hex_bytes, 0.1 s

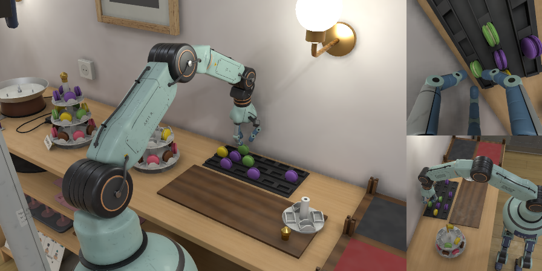R 140 732 1316, 8 99 11, -99 7 8, 31, tips 0 -24 147, 21 12 146, -20 12 147. Base. Camera 1656, -1 48 88, 100 1 0

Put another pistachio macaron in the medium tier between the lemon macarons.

806800828800800800C138007DA80081980C8017DD812800800800800
